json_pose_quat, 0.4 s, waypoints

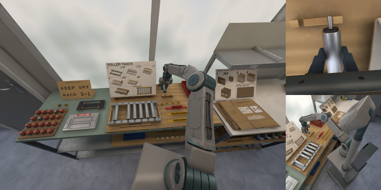R 694 187 91, 0 0 -100, -39 92 0, 31. Base. Head 18 48. Camera 0 175 733, 64 21 -74, 31 -95 0
{"arm": {"position": [0.694, 0.187, 0.091], "rotation": [0.001, 0.199, -0.980, -0.001], "gripper": 0.031}, "base": [0.000, 0.000, 0.000], "head": [0.314, 0.837]}

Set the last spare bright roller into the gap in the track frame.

{"arm": {"position": [0.596, 0.171, 0.126], "rotation": [-0.001, 0.198, -0.980, -0.003], "gripper": 0.000}}
